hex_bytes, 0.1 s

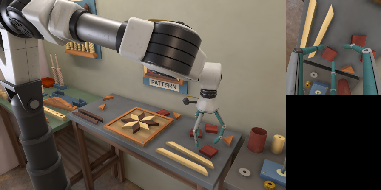R 235 514 690, -1 100 0, 73 0 68, 75, tips 0 -44 200, 38 22 200, -38 22 199. Base. Camera 563, -2 40 92, 100 4 0

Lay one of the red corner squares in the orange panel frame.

7D880C8187EB7FF819911800800800800800800800800800800800800
